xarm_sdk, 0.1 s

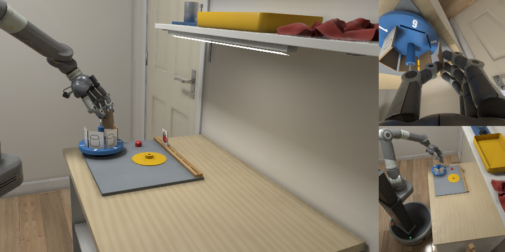R 610 -104 156, 25 -52 -82, 97 12 22, 0, tips 0 -11 176, 30 9 179, 0 11 178, -30 11 177. Base. Camera -643 -797 541, 93 24 -29, 26 -96 5
arm.set_servo_cartesian([610.0, -104.1, 155.8, 164.9, 32.0, 88.9])
arm.set_gripper_position(0)
arm.move_thumb(0.0, -11.2, 175.9)
arm.move_index(30.3, 9.1, 178.6)
arm.move_middle(0.0, 10.7, 178.0)
arm.move_ring(-30.3, 11.4, 177.3)
base.move(0.0, 0.0, 0.0)

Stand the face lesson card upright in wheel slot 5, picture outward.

arm.set_servo_cartesian([593.9, -106.7, 142.8, 171.7, 35.2, 99.7])
arm.move_thumb(0.0, -5.5, 174.0)
arm.move_index(30.3, 6.3, 177.0)
arm.move_middle(0.0, 5.2, 175.5)
arm.move_ring(-30.3, 8.3, 176.0)
